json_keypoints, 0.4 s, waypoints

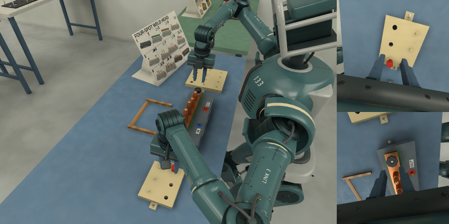R 353 -125 159, 0 0 -100, -100 0 0, 28. L 329 328 103, 0 1 -100, 100 1 0, 35. Base. Camera 184 723 736, 26 -69 -68, -94 -35 -1
{"right": {"points": [352.6, -125.7, 279.0, 376.5, -125.3, 159.0, 328.5, -125.3, 159.1]}, "left": {"points": [329.9, 326.7, 222.8, 357.0, 328.1, 102.7, 301.8, 327.8, 102.9]}, "base": [0.0, 0.0, 0.000]}

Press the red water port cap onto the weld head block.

{"right": {"points": [352.7, -221.4, 272.7, 375.7, -221.4, 152.5, 327.7, -221.4, 152.9]}, "left": {"points": [330.4, 279.2, 210.9, 357.8, 280.2, 90.8, 302.6, 279.9, 90.9]}, "base": [0.0, -0.3, 0.000]}
